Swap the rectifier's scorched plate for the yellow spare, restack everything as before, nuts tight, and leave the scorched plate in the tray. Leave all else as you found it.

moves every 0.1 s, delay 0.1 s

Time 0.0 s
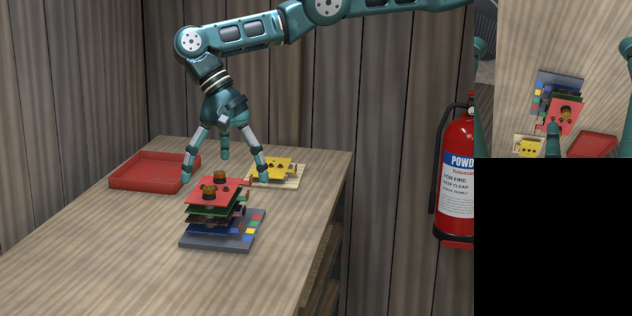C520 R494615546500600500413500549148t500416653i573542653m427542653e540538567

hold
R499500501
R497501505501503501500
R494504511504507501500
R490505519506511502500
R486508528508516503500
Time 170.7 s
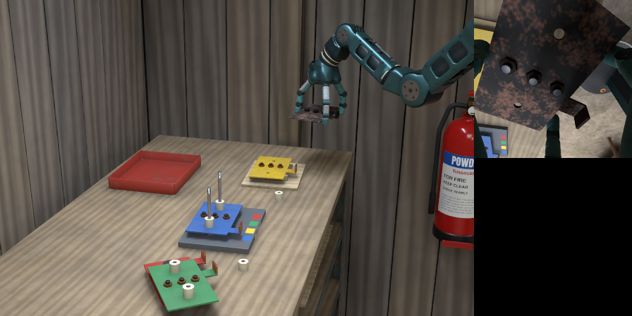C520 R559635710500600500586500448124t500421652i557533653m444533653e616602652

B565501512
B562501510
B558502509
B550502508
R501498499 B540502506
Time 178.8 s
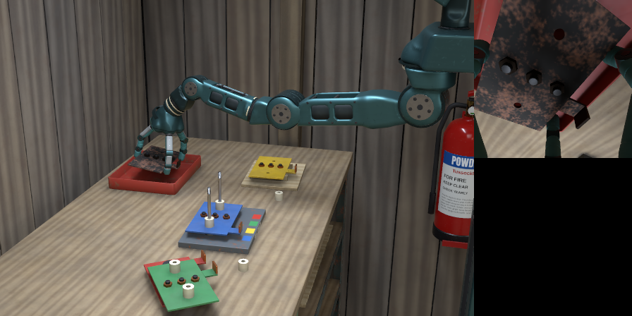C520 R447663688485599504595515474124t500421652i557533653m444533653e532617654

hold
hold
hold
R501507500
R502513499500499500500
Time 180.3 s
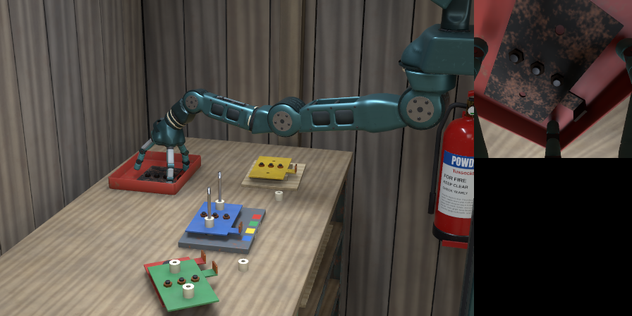C520 R447672688485599504596515475148t500416652i572542653m428541653e533621654

hold
hold
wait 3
R500499500
R500496500e499493500
R500491500e499488500
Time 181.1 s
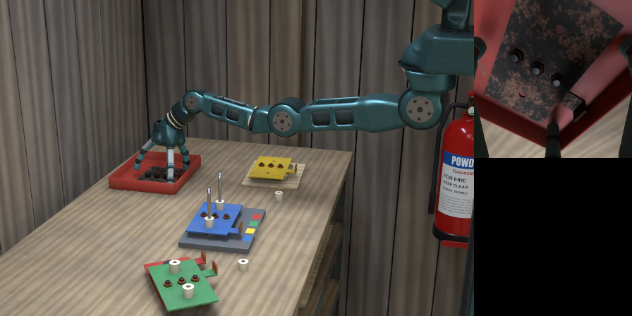C520 R447672688486599504596515475148t500415652i573542652m427542652e533621654

R500486500e500484500
R501482500e499483500
R500478500e500478500
R500475500e499475500
R500470500e499474500
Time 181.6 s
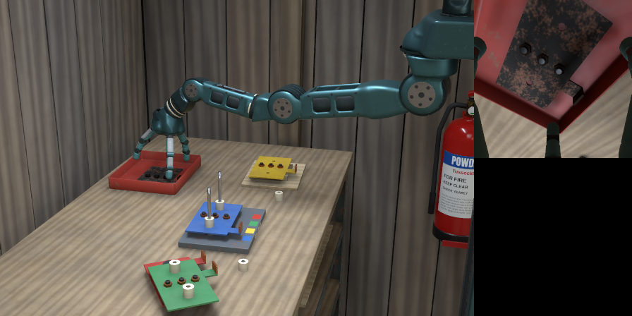C520 R447663688486599504596515475148t500415652i573542652m427542652e533613654

R501470500e499475500
R501474500e500476500
R500476500e500476500
R500477500e499476499
R500477500e499476499
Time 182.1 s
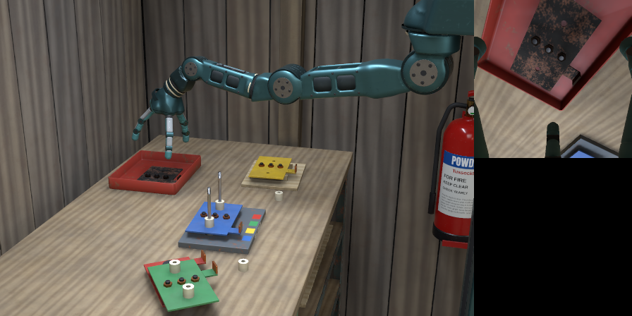C520 R447648688486599504596515475148t500415652i573542652m427542652e533600654

R500478500e500477499
R500477500e500476499
R500477499e500476499
R500477500e500477499
R501476500e500476500
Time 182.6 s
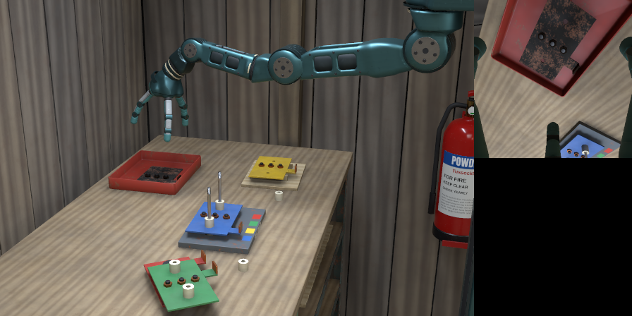C520 R447636688486599504596515475148t500415652i573542652m427542652e533587654

R501476500e500476500
R500476500e499476500
R500478500e500476499
R500477500e499476499
R500478500e500477499
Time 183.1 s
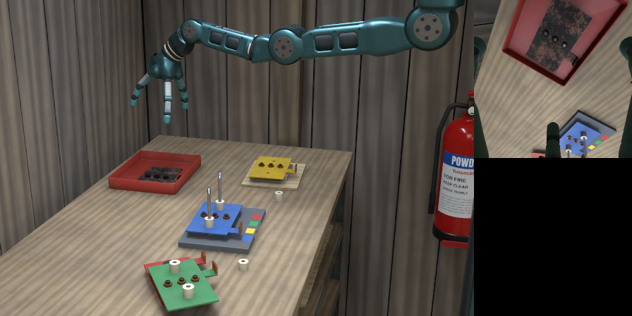C520 R447624688486599504596515475148t500415652i573542652m427542652e533575654

R500477500e500476500
R501476500e500476500
R500477500e500477499
R500482500e500478499
R500487499e500482499
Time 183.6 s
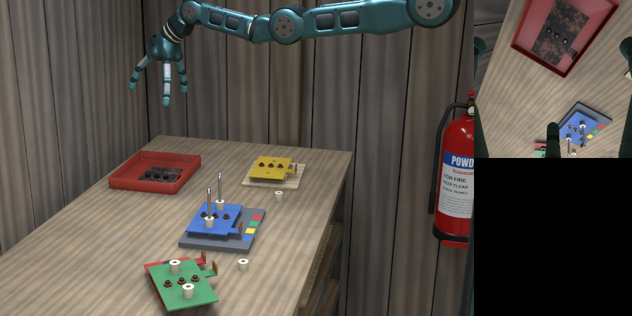C520 R447612688485599504596515475148t500415652i573542652m427542652e533562654

R500492499
R500496500
hold
hold
hold
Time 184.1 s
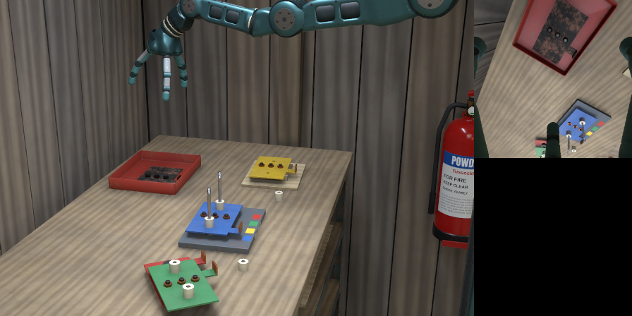C520 R447609688485599504596515475148t500415652i573542652m427542652e533558654

R508504501500500499500
R518509502
R531517503500500498500
R541521503499500498500
R548525504499499497500
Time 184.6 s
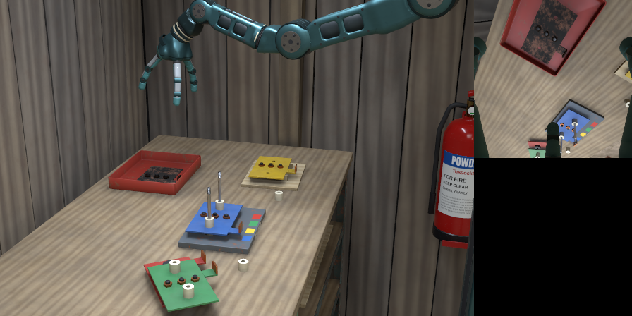C520 R457614689487599504596513475148t500415652i573542652m427542652e537571654

R550525505499499497500
R550526505499499497500
R549526504499500497500
R549526504500500497500
R549526504499499497500
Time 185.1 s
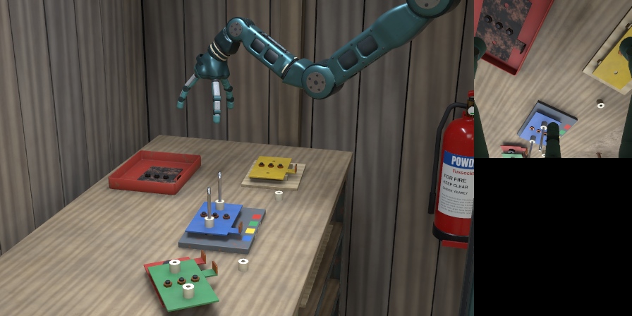C520 R483628691491600502597509475148t500415652i573542652m427542652e554597654

R549526505499499497500
R549526505499499497500
R549527505499500497500
R549526505499500496500
R549526505
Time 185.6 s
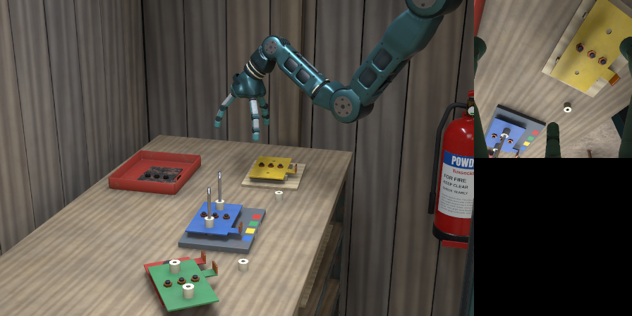C520 R509642693496600501597504476148t500415652i573542652m427542652e573611650

R547527504500499497500
R540530503500499497500
R530531503
R517528502
R506521501
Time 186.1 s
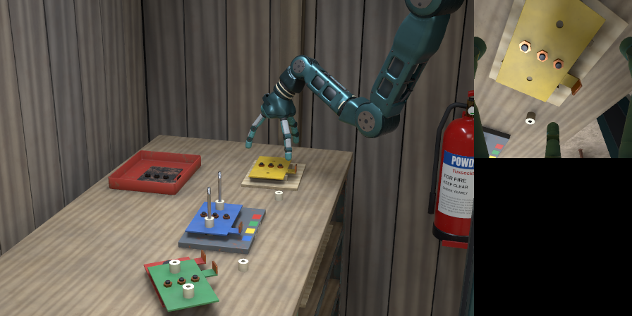C520 R530657695499600501597501477148t500415652i573542652m427542652e588619644

R501512500500500499500
hold
hold
hold
R498506500
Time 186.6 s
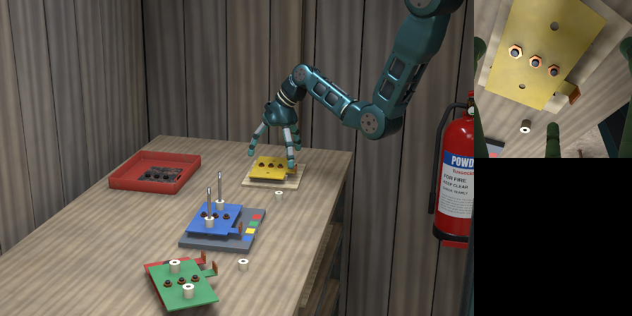C520 R531661695500600500597500478148t500415652i573542652m427542652e590620643

R497514500
R498520499
R499520499
R500517499
R501512500500500501500
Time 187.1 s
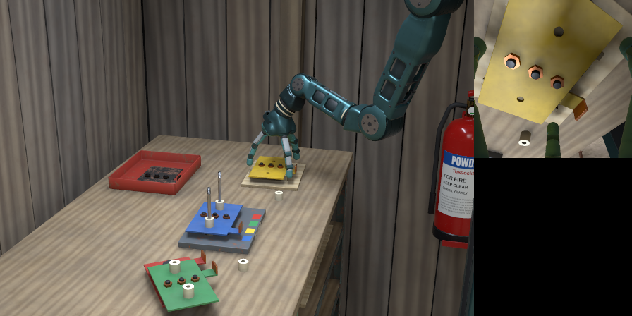C520 R530669695501600500597499477148t500415652i573542652m427542652e590621642

R501507500
R500502500
hold
Rt500504500i497498500m503498500
Rt500509500i492496500m508495500
Rt500512500i489494500m511494500
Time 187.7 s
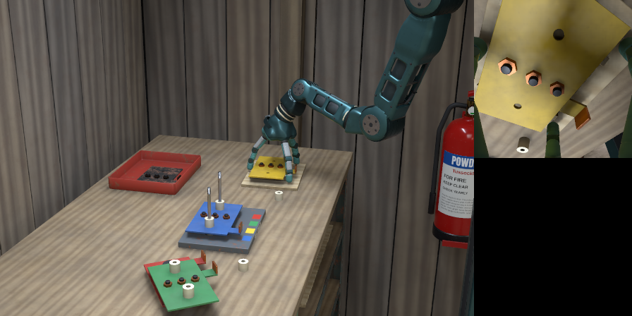C520 R530672695500600500597500477148t500416652i572542652m428542652e591621641

Rt500507500i490494500m511494500
Rt500495500i490494500m511494500
Rt500500501i497498501m503498501
Rt500506502i495497502m506497502
Rt500510502i494496502m506496502
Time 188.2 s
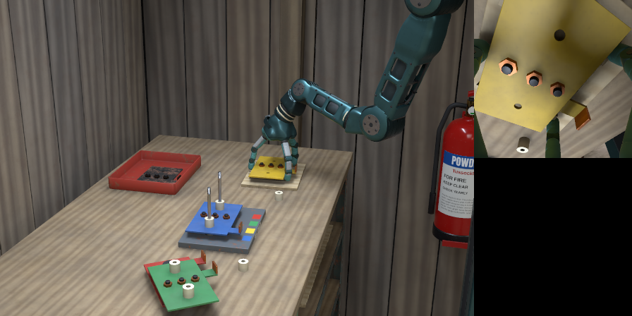C520 R530672695500600500597500477131t500421652i562536652m438536652e591621641

Rt500510502i490493502m511493502
Rt500511501i490493501
Ri490493501m510493501
Rt500509501i490493501m510493501
hold
R500499500
R500492500i491493501m510493501
R500484500i491493501m509493501
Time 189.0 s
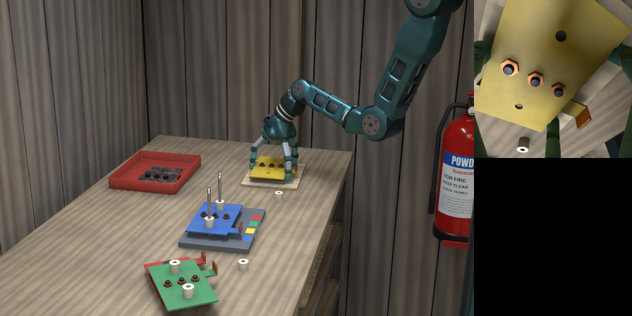C520 R530672695500600500597500478128t500423652i561535653m439535653e590621641

R500476500t500510502i492493501m509493501
R500473500
R500470500
R500471500
R500471500
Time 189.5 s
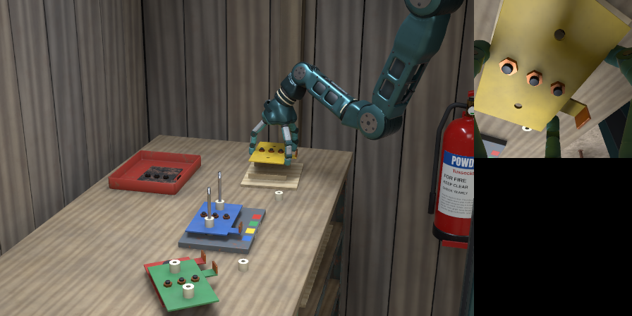C520 R530658695500600500597500478126t500422652i559534653m442534653e589620643

R500472500
R500472500
R500472500
R500471500
R500472500
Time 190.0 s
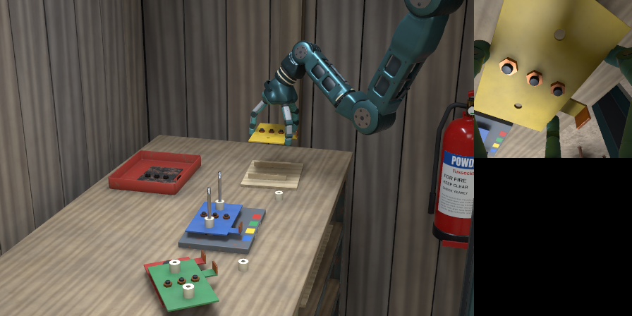C520 R530644695500600500597500477125t500422652i559534653m442534653e586618647

R500476500
R500482500
R500490500
hold
hold
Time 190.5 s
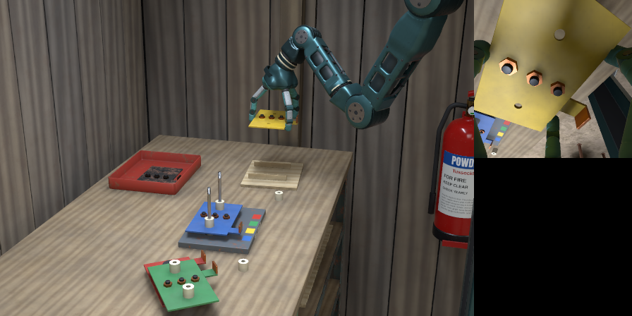C520 R530635695500600500597500477125t500422652i559534653m442534653e583616650

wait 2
B497500500
B488500500
B476500500
B463500500
R506496498 B452500500
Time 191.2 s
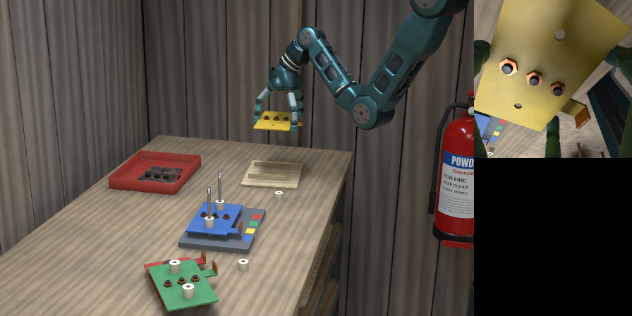C520 R535636694501600500597499477125t500422652i559534653m442534653e587616649

B444500499
B438500499
B435500499
B434500500
B437500500
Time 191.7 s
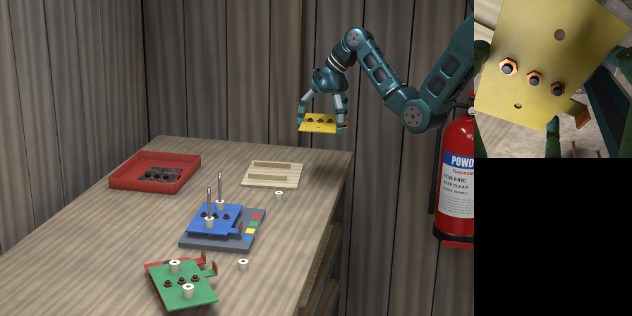C520 R567635685500600500597500477125t500422652i559534653m442534653e616616641

B442500499
B450500499
B459500499
B471500500
B484500500
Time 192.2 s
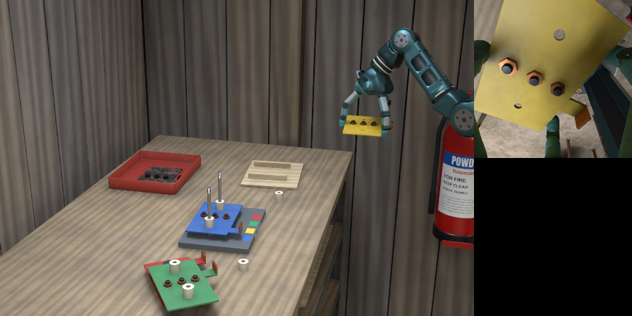C520 R594634677500600500597501477125t500422652i559534653m442534653e644616633

B495500502
B500500509
B501500521
R499499499 B500500534
B500500545
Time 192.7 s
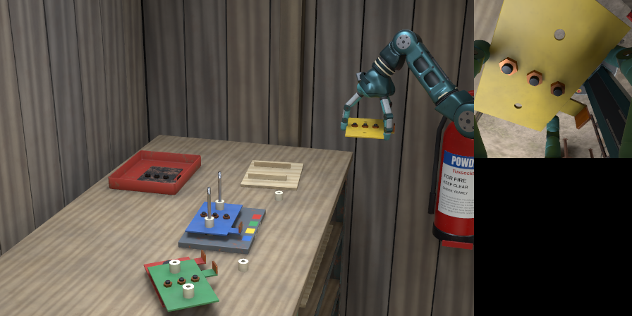C520 R592635673500600500598500481125t500422652i559534653m442534653e647616631

R501498498 B499500555
B500500563
B500500569
R499500499 B500500575
B500500579
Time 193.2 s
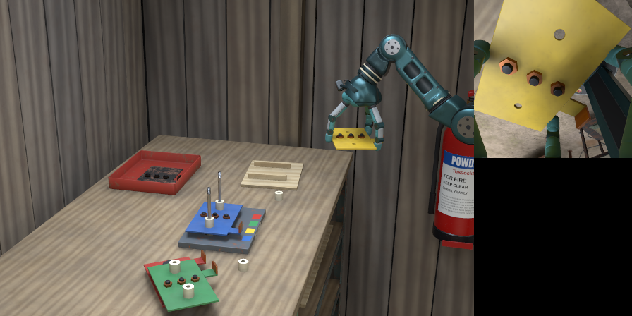C520 R577635648500600500600500503125t500422652i559534653m442534653e640616620

B500500580
B500500580
B500500578
B500500575
B500500570
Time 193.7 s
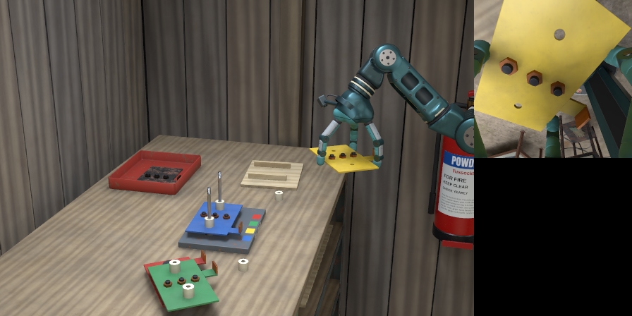C520 R567635612500600500595500532125t500422652i559534653m442534653e636616604

B500500562
B500500553
R500498501 B500500543
B500500533
R500499502 B500500521
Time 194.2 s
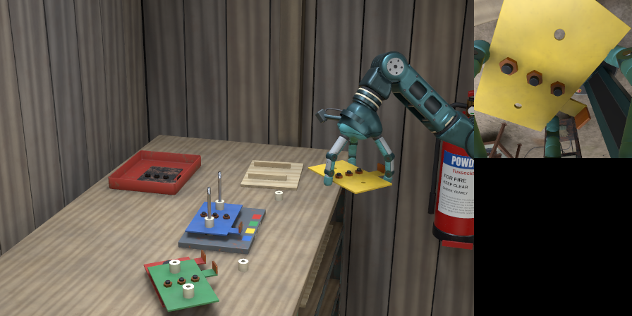C520 R566635587500600500587500550125t500422652i558534653m442534653e635616591

B500500509
B505500501
B514500499
B526500500
B537500500
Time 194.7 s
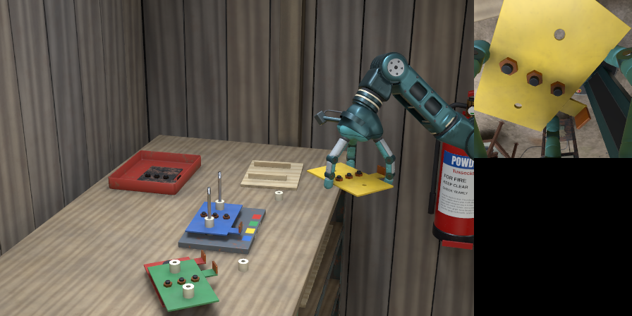C520 R564634583499600500585501552125t500422652i558534653m442534653e633616588

B547500500
B554500501
B560500501
B565500501
B568500501
